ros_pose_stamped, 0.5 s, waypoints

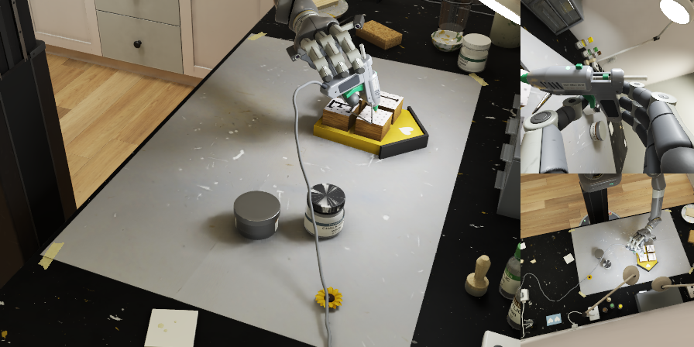R 589 137 172, 59 -80 -13, -25 -33 91, 51, tips 0 -44 176, 30 21 178, 0 30 177, -30 39 178. Base. Camera 762 -943 782, -23 76 -61, 95 31 2
pose: {position: {x: 0.5887, y: 0.1368, z: 0.1725}, orientation: {x: 0.748, y: 0.083, z: 0.328, w: 0.571}}
gripper: {position: 0.0514}
thumb: {thumb_x: 0.0000, thumb_y: -0.0445, thumb_z: 0.1756}
index: {index_x: 0.0303, index_y: 0.0214, index_z: 0.1780}
middle: {middle_x: 0.0000, middle_y: 0.0303, middle_z: 0.1773}
ring: {ring_x: -0.0303, ring_y: 0.0390, ring_z: 0.1776}
base: {forward: 0.0000, left: 0.0000, turn_left: 0.000}

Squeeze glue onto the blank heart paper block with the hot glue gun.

pose: {position: {x: 0.5887, y: 0.1369, z: 0.1733}, orientation: {x: 0.748, y: 0.083, z: 0.329, w: 0.571}}
gripper: {position: 0.0283}
thumb: {thumb_x: 0.0000, thumb_y: -0.0128, thumb_z: 0.1673}
index: {index_x: 0.0303, index_y: 0.0030, index_z: 0.1724}
middle: {middle_x: 0.0000, middle_y: 0.0143, middle_z: 0.1731}
ring: {ring_x: -0.0303, ring_y: 0.0210, ring_z: 0.1744}
base: {forward: -0.0002, left: 0.0000, turn_left: 0.000}
